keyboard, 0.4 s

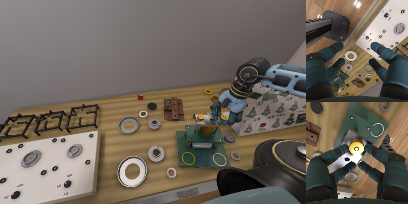R 273 437 328, -7 100 -3, 47 1 -88, 27, tips 18 -22 130, 19 21 130, -19 10 127, -19 -10 126. L -332 244 25, 0 100 0, -74 0 67, 49, tips 19 33 131, 19 -33 131, -19 -33 131, -19 33 131. Base. Head -29 46. Camera 668, 0 72 70, 100 0 0

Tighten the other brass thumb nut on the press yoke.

R> a1 r4 s4 q10 z3 thumb 0 -1 1 index 0 2 1 middle 0 10 4 ring 0 -10 4
